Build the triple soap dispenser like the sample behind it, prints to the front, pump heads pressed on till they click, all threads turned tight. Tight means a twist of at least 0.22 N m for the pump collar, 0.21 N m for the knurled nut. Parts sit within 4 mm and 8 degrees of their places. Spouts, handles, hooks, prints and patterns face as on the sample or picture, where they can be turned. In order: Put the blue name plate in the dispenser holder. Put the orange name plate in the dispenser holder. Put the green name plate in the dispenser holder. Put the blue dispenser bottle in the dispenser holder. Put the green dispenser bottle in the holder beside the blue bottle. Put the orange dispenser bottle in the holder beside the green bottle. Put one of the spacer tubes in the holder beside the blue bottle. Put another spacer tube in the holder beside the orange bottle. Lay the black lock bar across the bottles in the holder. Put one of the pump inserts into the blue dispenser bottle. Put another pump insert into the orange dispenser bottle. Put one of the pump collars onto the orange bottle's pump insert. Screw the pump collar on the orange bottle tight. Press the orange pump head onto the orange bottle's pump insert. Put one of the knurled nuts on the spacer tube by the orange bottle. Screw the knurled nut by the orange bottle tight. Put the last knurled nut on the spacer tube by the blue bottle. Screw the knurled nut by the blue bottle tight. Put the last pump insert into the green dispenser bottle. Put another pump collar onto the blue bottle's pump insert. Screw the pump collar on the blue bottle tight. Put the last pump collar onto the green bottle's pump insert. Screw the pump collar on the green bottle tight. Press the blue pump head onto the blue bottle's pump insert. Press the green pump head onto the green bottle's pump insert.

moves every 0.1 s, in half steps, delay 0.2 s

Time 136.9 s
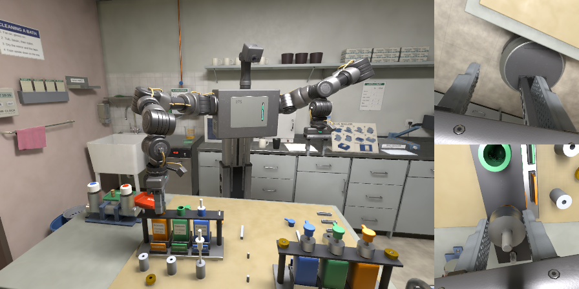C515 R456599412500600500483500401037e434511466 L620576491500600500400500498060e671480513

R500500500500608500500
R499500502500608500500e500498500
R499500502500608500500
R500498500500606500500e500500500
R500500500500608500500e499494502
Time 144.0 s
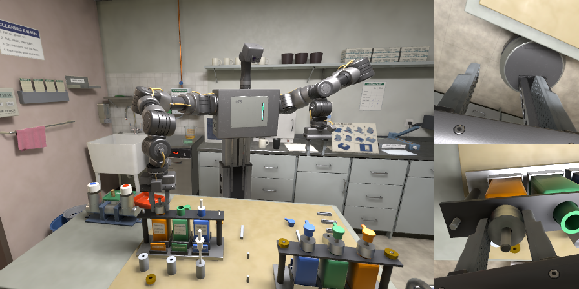C515 R456600412500600500599500490036e434511466 L620576491500600500400500498060e671480513

R500502500500608500500e497502501
R500502500500608500500e497500501
R500502500500608500500e500498500
R500502500500608500500e500500500
R500502500500608500500e497496503
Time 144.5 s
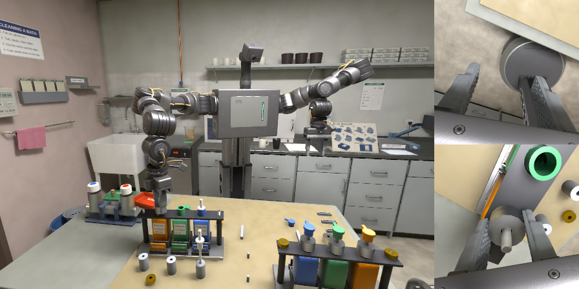C515 R456600412500600500544500410036e434512466 L620576491500600500400500498060e671480513

R500500500500610500500
R500500500500608500500e500500500
R498500499498608499500
R500500500498610499500e500496500
R500500500500608500500
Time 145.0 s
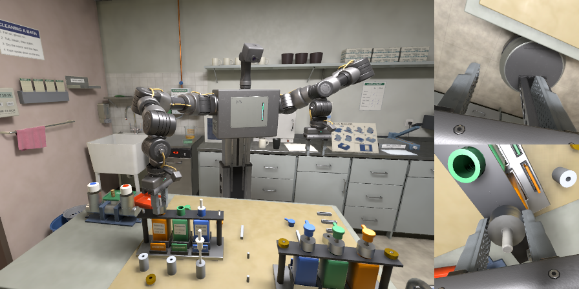C515 R456600412500600500446500416036e434512466 L620576491500600500400500498060e671480513

R500500500500608500500e503496499
R500500500500608500500
R500500500498610499500e500500500
R498500499498610499500e497496503
R498500499498608499500
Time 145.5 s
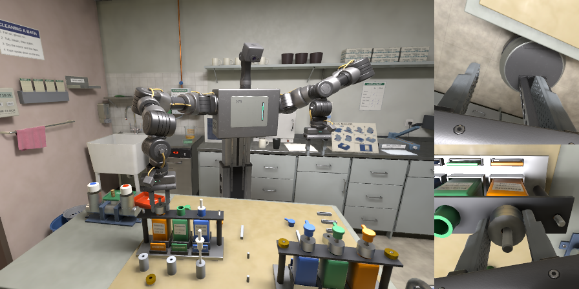C515 R456600412500600500400500492036e434512466 L620576491500600500400500498060e671480513

R500500500500600500500
R500500500500562500500
R500500500500522500500
hold
hold
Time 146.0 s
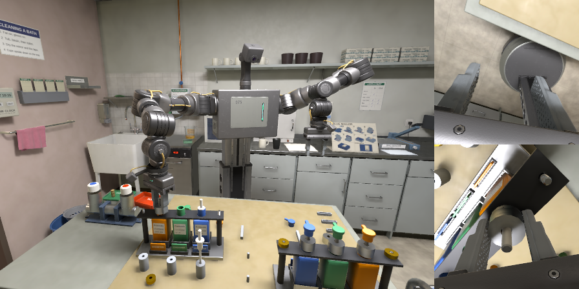C515 R456600412500600500424500565036e434514466 L620576491500600500400500498060e671480513

R500498500500500500510
hold
hold
hold
R499500502499492502500
R500500500499456502500
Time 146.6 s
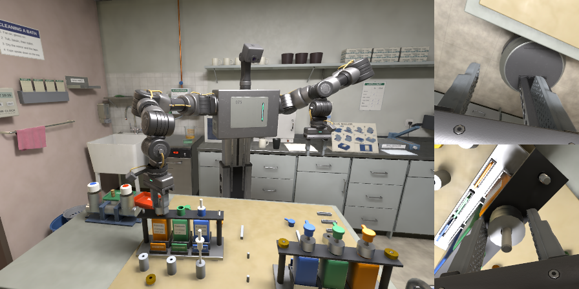C515 R456600412500600500425500566046e434514466 L620576491500600500400500498060e671480513

R500500500500418500500e499484502
R500500500500400500500
R500500500500396500500
R502500501500396500500
R500500500500396500500e507482498
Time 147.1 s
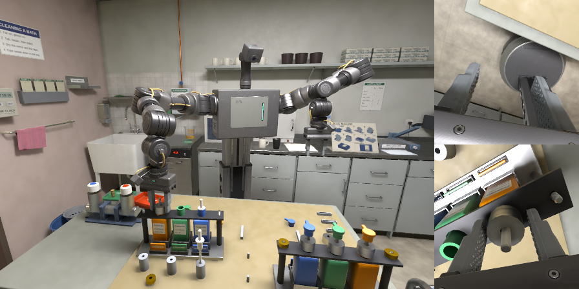C515 R456600412500600500402500520046e434511466 L620576491500600500400500498060e671480513

R500500500500396500500
R500498500500396500500
R500498500500398500500
R499500502499396502500e500500500
R499500502499396502500
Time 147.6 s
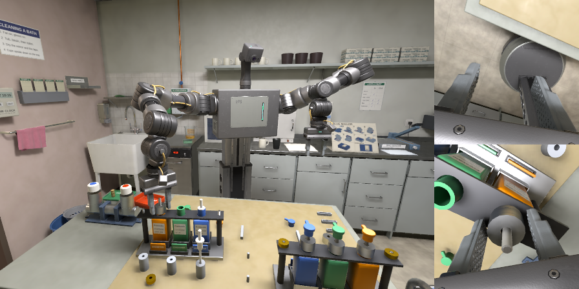C515 R456600412500600500436500423046e436507465 L620576491500600500400500498060e671480513

R500500500500396500500e497502501
R501500498500396500500
R500500500500400500500e500500500
R502500501500424500500e495506502
R499502502500454500500
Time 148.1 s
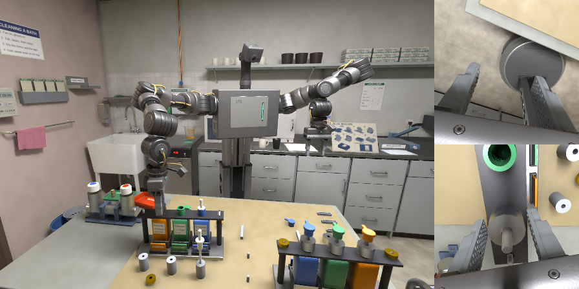C515 R456600412500600500529500404046e436507465 L620576491500600500400500498060e671480513

R497502501500478500500
R500500500
hold
R500500500500500500482
R500500500
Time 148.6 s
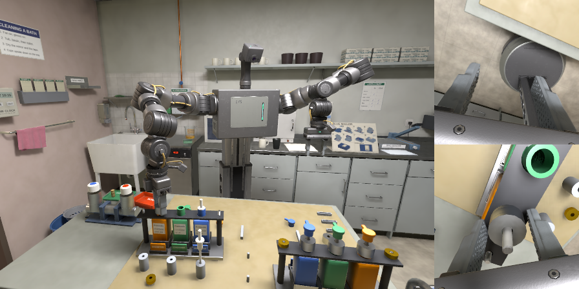C515 R456600412500600500556500417046e435508466 L620576491500600500400500498060e671480513

hold
hold
R500500500500502500500
R500500500500516500500
R500500500500534500500
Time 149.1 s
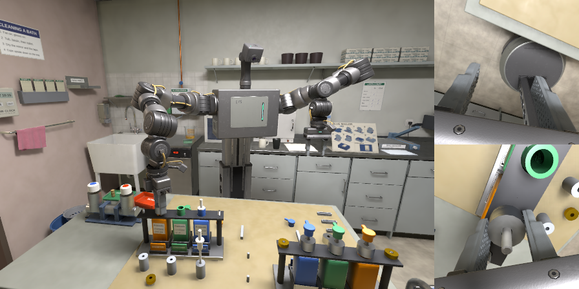C515 R456600412500600500556500417037e436508466 L620576491500600500400500498060e671480513

R499500502500564500500
R500500500500592500500
R500500500500604500500
R500500500500606500500
R500500500500606500500e497502501
